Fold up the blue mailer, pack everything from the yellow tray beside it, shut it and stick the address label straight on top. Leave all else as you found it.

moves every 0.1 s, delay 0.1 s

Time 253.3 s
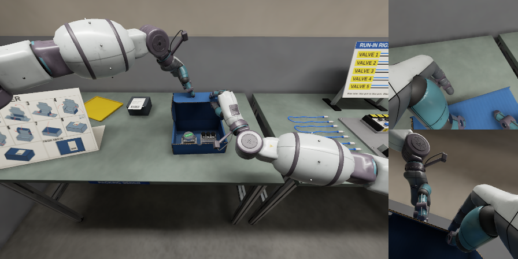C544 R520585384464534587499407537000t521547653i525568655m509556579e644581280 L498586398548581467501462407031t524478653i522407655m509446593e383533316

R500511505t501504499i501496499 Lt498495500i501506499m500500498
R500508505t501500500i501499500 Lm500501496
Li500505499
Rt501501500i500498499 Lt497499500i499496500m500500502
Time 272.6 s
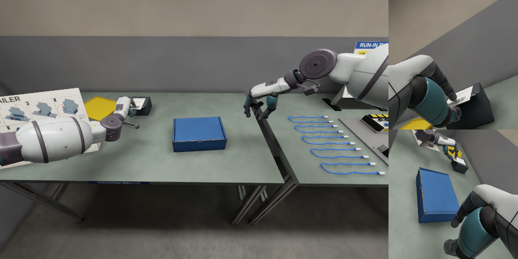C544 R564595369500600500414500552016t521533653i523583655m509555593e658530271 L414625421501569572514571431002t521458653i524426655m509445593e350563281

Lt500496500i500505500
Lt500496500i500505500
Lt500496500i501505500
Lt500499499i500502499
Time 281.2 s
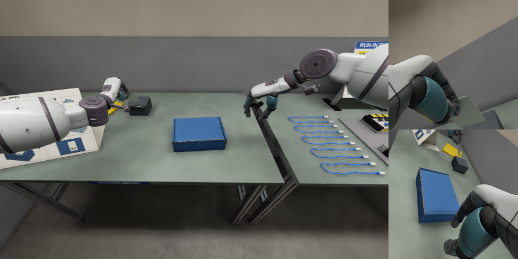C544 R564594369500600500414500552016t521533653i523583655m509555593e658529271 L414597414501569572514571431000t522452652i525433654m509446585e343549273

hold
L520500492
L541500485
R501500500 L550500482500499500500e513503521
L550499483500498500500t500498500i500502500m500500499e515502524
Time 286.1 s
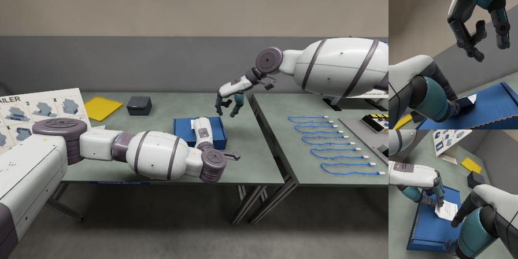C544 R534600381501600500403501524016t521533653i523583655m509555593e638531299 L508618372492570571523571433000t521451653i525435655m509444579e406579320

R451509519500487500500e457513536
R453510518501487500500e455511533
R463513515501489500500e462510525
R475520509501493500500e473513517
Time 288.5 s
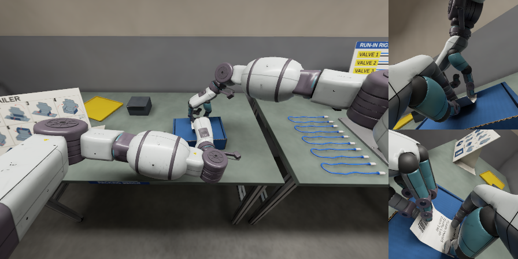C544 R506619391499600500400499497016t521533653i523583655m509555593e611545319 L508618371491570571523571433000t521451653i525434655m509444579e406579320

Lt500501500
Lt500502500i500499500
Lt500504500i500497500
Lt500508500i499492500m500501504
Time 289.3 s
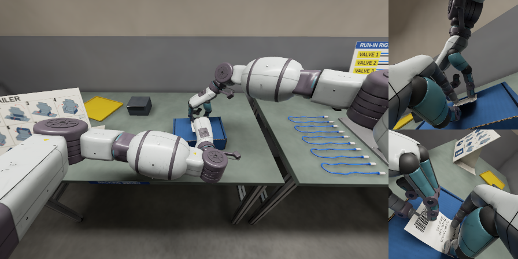C544 R506619391499600500400499497016t521533653i523583655m509555593e611545319 L508618372491570571523571434007t520462653i524425655m509445585e406579320

Lm500500503
Lt502502500
Lt502501500m500500503
Lt502500500m499500503
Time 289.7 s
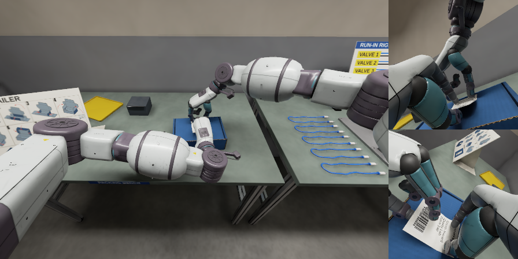C544 R506619391499600500400499497016t521533653i523583655m509555593e611545319 L508618372491569571523571434011t521465653i524423655m509445589e406579320

Ri499503500 Lt502499500
L501500498t501498500m500500502
L500500496t499496500
L500499493m500501502
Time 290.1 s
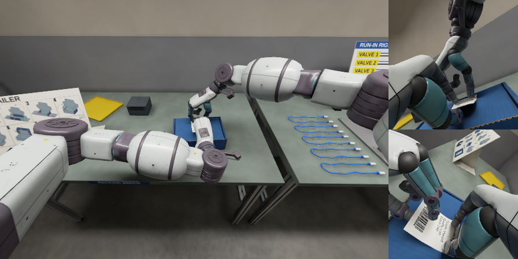C544 R506619392499600500400499497016t521533653i523583655m509555593e611545319 L508618371491570571523571434010t523465653i524423655m508445591e406579320

L501498490
L501497487e502499501
L501496482e503499501
L500494479499501501500t499503500i499496500e500499500
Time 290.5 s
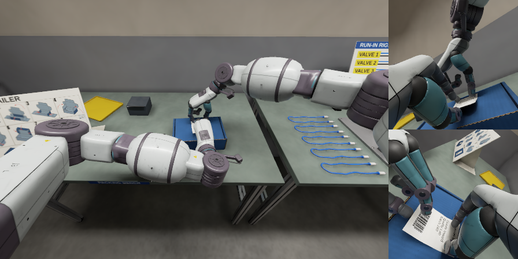C544 R506619392499600500400499497016t521533653i523583655m509555593e611545319 L509617366491569571523571434006t522461653i524423655m508446593e407580320

L492493483497504502500t500507500i499493500e487493497
L483491490494507502500t500510500i499490500e470484493
L474490497491510503500t500511500i499489500e455476487
R499502500i500502501 L470489501490512504500t500511500i499489500e446469482
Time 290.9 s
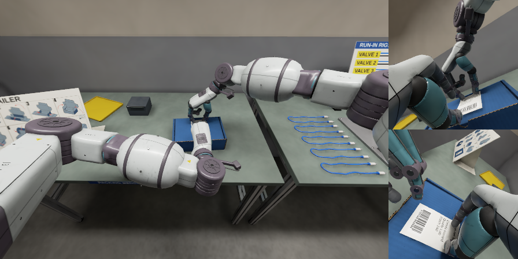C544 R505619392499600500400499497016t521533653i523584655m509555593e611545319 L505614359494572569517569429015t521467653i523417655m508446593e400577319

R499498500 L468489502489514504500t500511500i499489500e443465476
R500493499 L468489502489514504500i499492500e443464471
R501490494i500499500 L468489502489514504500t500505500e445464467
R501491488i500498499 L469488501489514504500e449464464
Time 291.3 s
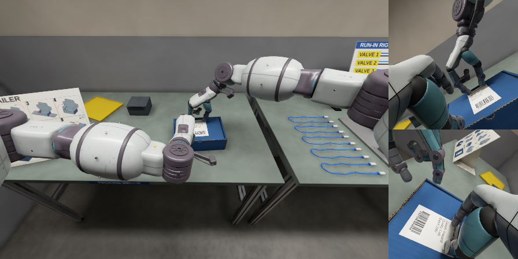C544 R506618391500600500400500497017t521533653i523586656m509555593e611544319 L493610359501582557499557418035t521480653i522404655m508446593e377563309

R501497480 L469488501489514504500e452465461
R501499478 L468488502489514504500e457466459
R501504484 L468489502489514503500e463468459
R501507494 L468489503488513503500
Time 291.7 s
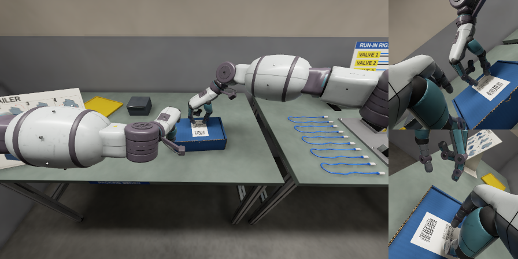C544 R506616384500600501400500497016t521533653i523583655m509555593e616542316 L479606359505590543477543413037t521482653i521402655m508446593e357548294

R500508499 L468489504488513504500
R500507501 L469488504489514504500
R500507500 L469489503489514504500
R500506500 L469489503489514504500
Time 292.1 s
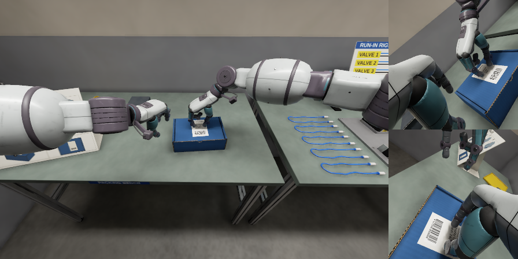C544 R506619382500600500400500497016t521533653i523583655m509555593e617543316 L466601360506596527458527413037t521482653i521402655m508446593e346536278

R500504500 L470488503489513503500e492478481
L470489504488513504500
L469490505488513504500
L472491504489513504500
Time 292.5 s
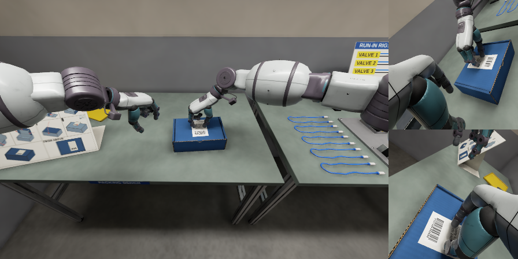C544 R506620383499600501400499497016t521532653i523583655m509555593e617544316 L451596360503600508438508422037t521482653i521402655m508446593e341527268

L482494503493508502500
R501503500 L494497502
R501499500 L499500501
R500494500
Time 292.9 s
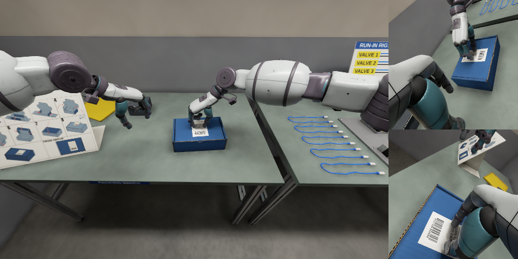C544 R506620382500600500400500497016t521532653i523583654m509555593e617544316 L445594360501600500430501428037t521482653i521402655m508446593e340526267

R500490497e501491500
R500490493
R501493486
R502498480
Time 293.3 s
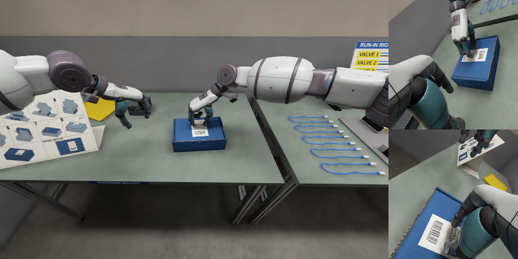C544 R506616381500600500400500497016t521532653i523583655m509555593e618541315 L445594360501600500430501428037t521482653i521402655m508446593e340526267

R502502481
R501504486
R501506493
R500507498
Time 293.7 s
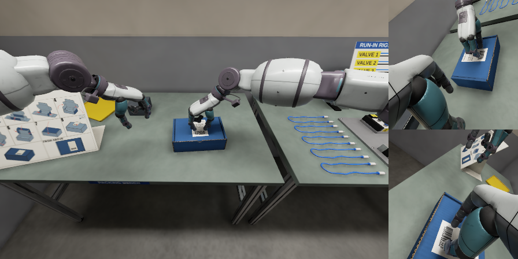C544 R507616373500600501400500497016t521532653i523583655m509555593e622541312 L445594360501600500430501428037t521482653i521402655m508446593e340526267

R499508500e497500502
R499507500
R500506500
R501506499
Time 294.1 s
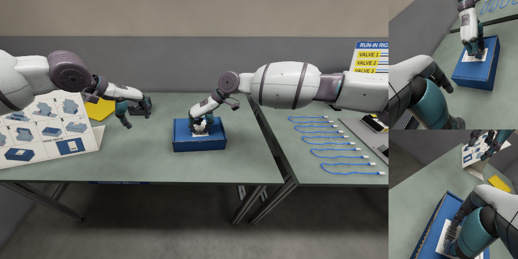C544 R507620373500600500400500497016t521532653i523583655m509555593e622541313 L445594360501600500430501428037t521482653i521402655m508446593e340526267

hold
R500505500
R500505500
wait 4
R501496500i500500501
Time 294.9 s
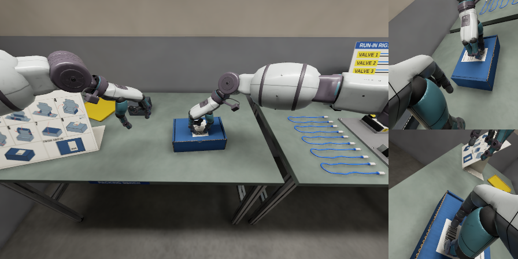C544 R507620373499600500400499497016t521533653i523583654m509555593e622542313 L445594360501600500430501428037t521482653i521402655m508446593e340526268

R501487500t501498501i500503501
R504480500500501500500t500494500i499506500
R510479499500503500500t500491500i499509499e508486494
R524481498500508500500t500489499i499510499
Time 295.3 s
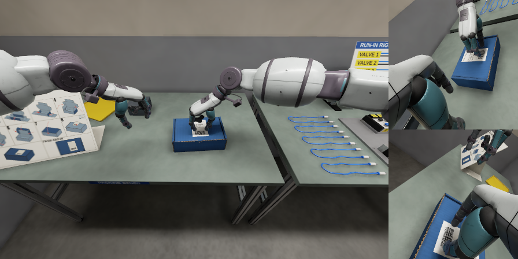C544 R508614372500600500400500498021t521529654i522587655m509555593e623540312 L445594360501600500430501428037t521482653i521402655m508446593e340526267

R537483497500512500500t500490500i499509500
R546485496499514500500e536488469
R548484497500515500500e534485467
R548484497500515500500e533489465
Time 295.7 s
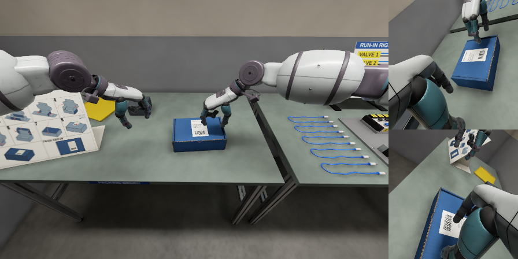C544 R524607371500600500401500517037t521518653i521597655m509555593e635534302 L445594360501600500430501428037t521482653i521402655m508446593e340526267

R547483497500514500500e531490464
R548487496499515499500
R548484497500515499500
R548485496499515500500
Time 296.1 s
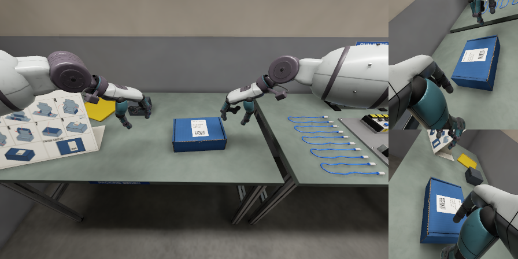C544 R546600370500600500408500539038t521518653i521598655m509555593e649530286 L445594360501600500430501428037t521482653i521402655m508446593e340526267

R548484497499515500500e523496463
R547485497500514499500e521495463
R543486497500513499500e518498466
R527491498500509500500
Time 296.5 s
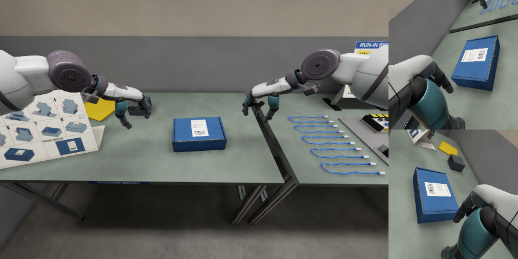C544 R569592368500600501420499560038t521518653i521598655m509555593e661528266 L445594360501600500430501428037t521482653i521402655m508446593e340526267

R509498499
hold
hold
hold
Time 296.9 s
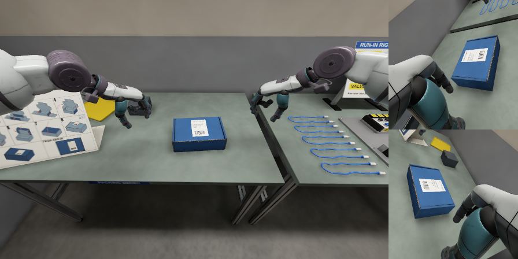C544 R571591368499600500422499562038t521518653i521598655m509555593e662529263 L445594360501600500430501428037t521482653i521402655m508446593e340526267

hold
hold
hold
hold
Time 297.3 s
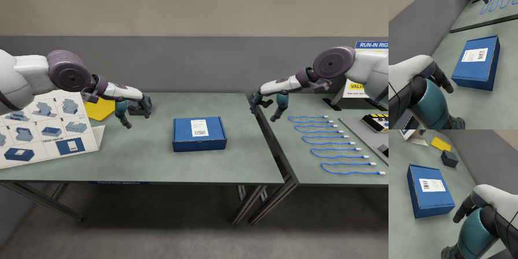C544 R571591368500600500422499562038t521518653i521598655m509555593e662529264 L445594360501600500430501428037t521482653i521402655m508446593e340526267

hold
hold
hold
hold
hold
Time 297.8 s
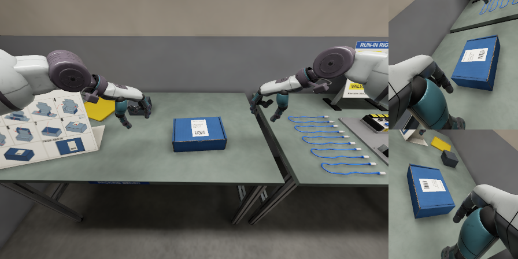C544 R571591368500600500422499562038t521518653i521598655m509555593e662529264 L445594360501600500430501428037t521482653i521402655m508446593e340526267

hold
hold
hold
hold
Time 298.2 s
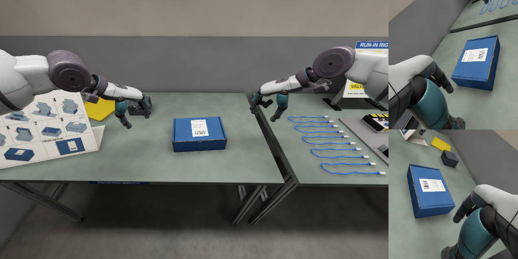C544 R571591368500600500422499562038t521518653i521598655m509555593e662529264 L445594360501600500430501428037t521482653i521402655m508446593e340526267

done
